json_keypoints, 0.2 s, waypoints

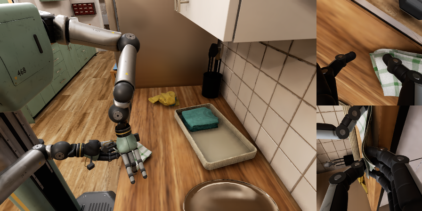R 331 19 933, 93 23 -29, -28 -6 -96, 1, tips 0 -9 147, 23 5 147, 0 10 149, -23 2 146. L 406 -85 942, 12 -31 -94, -38 86 -33, 49, tips 0 34 145, 23 -101 130, 0 -32 147, -23 -100 132. Base. Camera 524 -529 1524, 0 84 -55, 100 -3 -4
{"right": {"points": [219.8, -8.3, 967.9, 334.3, 20.1, 943.2, 328.3, 18.9, 923.1], "thumb": [0.0, -8.9, 146.6], "index": [23.0, 5.1, 147.0], "middle": [0.0, 9.7, 149.1], "ring": [-23.0, 1.5, 146.4]}, "left": {"points": [391.1, -48.3, 1054.9, 392.8, -55.5, 930.3, 419.1, -114.6, 952.9], "thumb": [0.0, 34.2, 145.1], "index": [23.0, -101.3, 130.5], "middle": [0.0, -32.1, 146.8], "ring": [-23.0, -99.9, 131.6]}, "base": [0.0, 0.0, 0.000]}

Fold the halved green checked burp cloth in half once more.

{"right": {"points": [219.5, -7.9, 968.1, 333.8, 20.5, 943.0, 328.1, 19.3, 923.8], "thumb": [0.0, -3.7, 144.5], "index": [23.0, 2.6, 146.0], "middle": [0.0, 1.9, 146.1], "ring": [-23.0, 1.5, 146.5]}, "left": {"points": [392.1, -49.8, 1053.7, 394.3, -58.5, 929.4, 420.0, -116.2, 952.0], "thumb": [0.0, 32.6, 145.1], "index": [23.0, -102.5, 129.5], "middle": [0.0, -32.0, 146.9], "ring": [-23.0, -103.3, 128.2]}}
